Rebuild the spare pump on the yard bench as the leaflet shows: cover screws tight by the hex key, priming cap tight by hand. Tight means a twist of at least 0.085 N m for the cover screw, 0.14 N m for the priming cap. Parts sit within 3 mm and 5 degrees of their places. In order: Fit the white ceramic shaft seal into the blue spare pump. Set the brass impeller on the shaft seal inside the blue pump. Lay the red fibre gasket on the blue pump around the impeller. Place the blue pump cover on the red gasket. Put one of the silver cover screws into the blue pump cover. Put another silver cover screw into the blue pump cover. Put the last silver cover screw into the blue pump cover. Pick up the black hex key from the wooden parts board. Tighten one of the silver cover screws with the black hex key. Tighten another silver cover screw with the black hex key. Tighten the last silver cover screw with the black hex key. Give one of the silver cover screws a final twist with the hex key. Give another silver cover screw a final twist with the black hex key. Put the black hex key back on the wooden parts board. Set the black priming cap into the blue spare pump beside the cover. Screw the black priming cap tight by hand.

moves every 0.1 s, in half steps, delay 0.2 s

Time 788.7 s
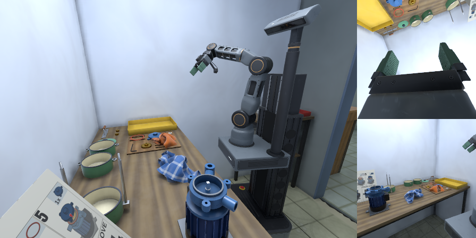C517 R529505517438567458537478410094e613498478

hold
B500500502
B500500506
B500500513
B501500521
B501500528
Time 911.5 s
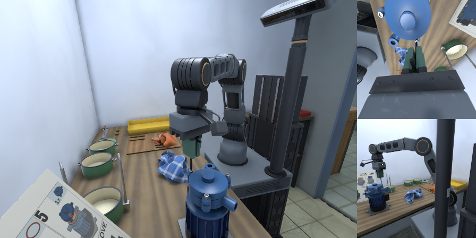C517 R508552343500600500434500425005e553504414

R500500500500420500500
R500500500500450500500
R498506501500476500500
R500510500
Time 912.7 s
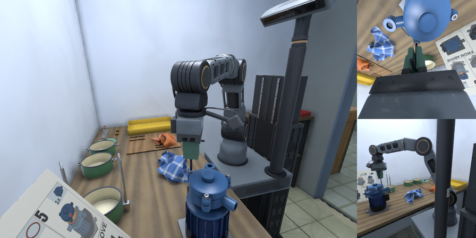C517 R508553343500600500460500408005e554504414

R501500502500612500500
R501500502500610500500
R501500502502612499500
R501500502502612499500
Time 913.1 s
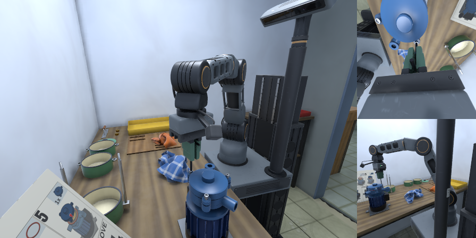C517 R508553343499600499405499468005e554504414

R501500502502610499500
R501500502500610500500
R501500502500612500500
R501500502500612500500
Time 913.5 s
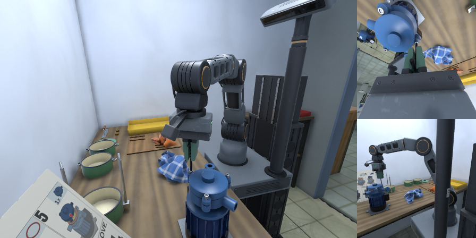C517 R508553343499600500412500548005e554504414

R501500502502612499500
R501500502501612497500
R501500502500612500500
R501500502500612500500
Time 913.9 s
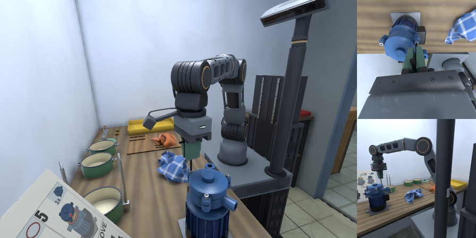C517 R508553343499600500476500597005e554504414

R501500502500612500500
R500500500500612500500
R502500499500604500500
R500494500500566500500
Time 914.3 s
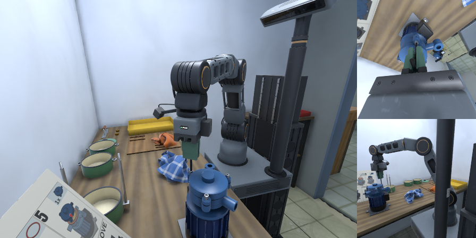C517 R508553343499600500556501583005e554504414

R500490500499514498500
R501490502499456498500
R500496500500412500500
R500498500500394500500
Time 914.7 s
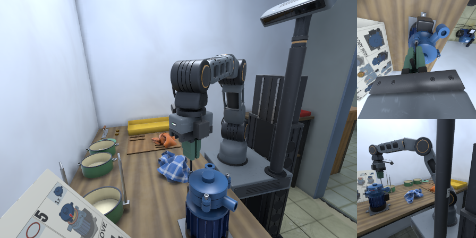C517 R508552343500600500580500560005e554504414

R500500500500390500500
R500500500500388500500
R500500500500388500500
R500500500500390500500
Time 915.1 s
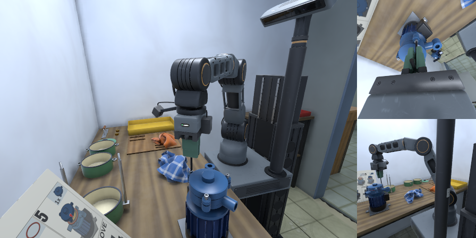C517 R508552343500600500514500599005e554504414

R500500500500390500500
R500498500500390500500
R500498500500388500500
R498500501502388499500
